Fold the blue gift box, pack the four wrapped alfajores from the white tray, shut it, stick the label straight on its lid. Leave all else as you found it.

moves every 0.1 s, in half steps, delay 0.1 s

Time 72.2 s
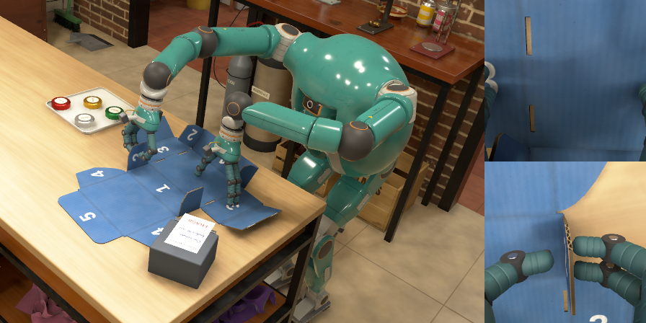C533 R463715577484598486433500574011t500483630i512512631m488512630e495661657 L518722562488598486435503576126t500575645i512426646m488427647e594665545

Rt500504500i500495500m500495500
Rt500504500i500495500m500495500 Lt500494503m500504502
Rt500505500i500496500m500496500 Lm500504502
Rt500505500 Lt500494503m500504502
R496504499503500499500t500503498i500497498m500498498 Lm500504501
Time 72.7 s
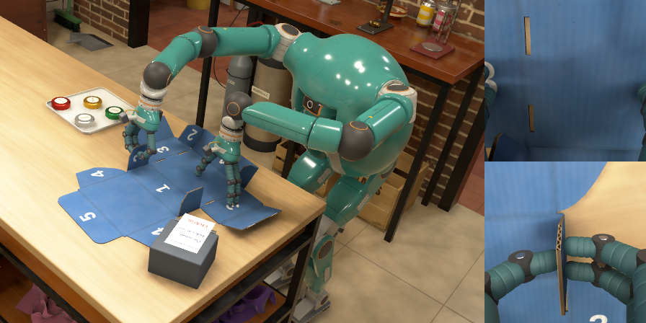C533 R463715577484598486433500574001t500488630i512506631m488506631e495661657 L518721562488598487435502576126t500575646i512426646m488427647e594665545

Rt500509493i500492494m500492494 Lt500494502m500503501
Rt500514488i500487491m500487491
Rt500515488i500486491m500486491
Rt500516488i500486491m500486491 Lm500503501
R497502497 Lm500503501
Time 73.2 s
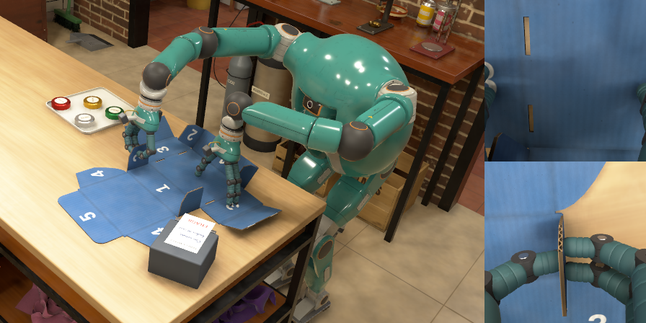C533 R463715577484598487433499574000t500490629i512505630m488505630e496661656 L518722562488598487435502576126t500574646i512426646m488427647e594665545

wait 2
R501498503490500511500 Lm500502501
R505496508480500520500
R512492515476500525500e460474581
R515494516476500525500
R519496518476500525500
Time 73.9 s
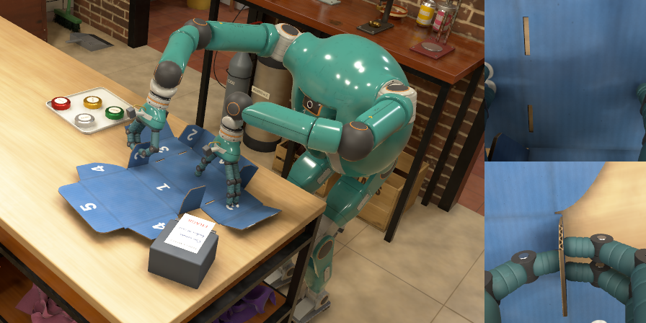C533 R464713579469591473433499574000t500490629i512505630m488505630e488656671 L518722562488598487435502576126t500574646i512426646m488426647e594665545

R522498521479500522500 Lt500494503
R528500523486500514500
R527504525 Lt500493503m500502501
R527508525506500496500 Lt500494502
R527514525513498488500
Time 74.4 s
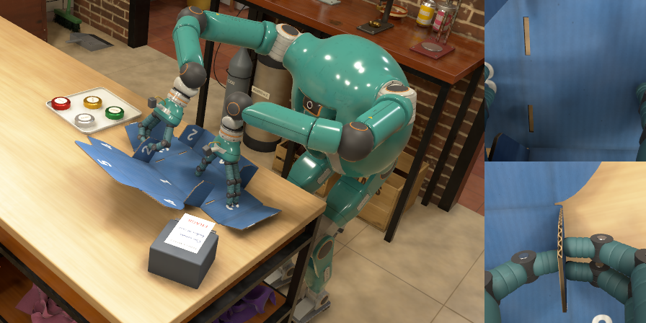C533 R469711583456581461433500575000t500490629i512505630m488505631e485655681 L518721562488598487435502576126t500574646i512426646m488427647e594665545

R528518523518498481500
R528522523521500478500 Lt500495502
R525526520521500478500
R521528518518498479500 Lm500501500
R518528515518498481500 Lt500495502
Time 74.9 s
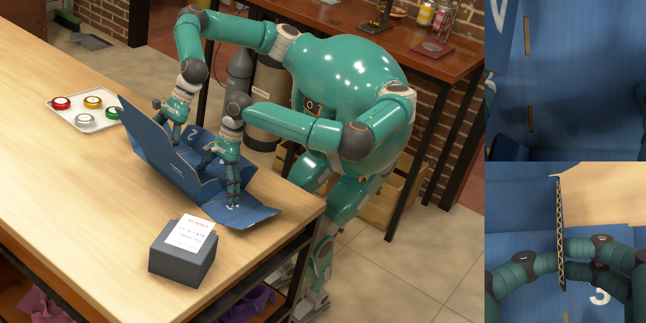C533 R476714590470591473434500575000t500490629i512505629m488505631e485654680 L518722562488598487435502576126t500574646i512426646m488427647e594665545

R515528512516498485500t500516488i500486493m500485489
R512528509513498488500
R510526508 L502536501t500496502
L503514499495500492500
L503486499501500498500
